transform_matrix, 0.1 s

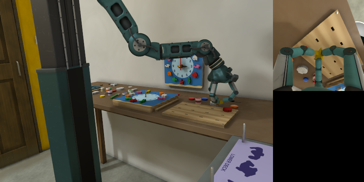R 546 158 66, 0 1 -100, -100 -6 0, 25, tips 0 -21 136, 18 10 136, -18 10 136. Base. Camera 524 -733 325, -36 90 -22, 93 36 -6
matrix: 0.056 -0.998 0.001 0.546 -0.998 -0.056 0.006 0.158 -0.005 -0.002 -1.000 0.066; gripper: 0.025; thumb: 0.000 -0.021 0.136; index: 0.018 0.010 0.136; middle: -0.018 0.010 0.136
base: 0.000 0.000 0.000

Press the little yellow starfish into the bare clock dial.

matrix: 0.055 -0.998 -0.003 0.503 -0.998 -0.055 0.004 0.190 -0.004 0.003 -1.000 0.070; gripper: 0.010; thumb: 0.000 -0.015 0.133; index: 0.009 0.005 0.130; middle: -0.008 0.005 0.130
